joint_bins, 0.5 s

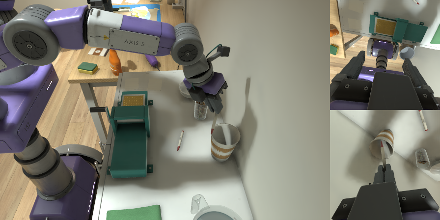R joints -11 66 -24 39 4 51 133, 729 -149 213, 43 4 -90, -66 70 -29, 6. L joints -31 25 -1 86 -17 79 34, 428 29 383, 0 0 -100, 0 -100 0, 94. Torso joints 280. Camera 574 -595 647, 2 71 -70, 100 -4 -2

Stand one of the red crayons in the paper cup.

139 128 137 121 152 104 162 0 128 128 128 128 128 128 128 255 128
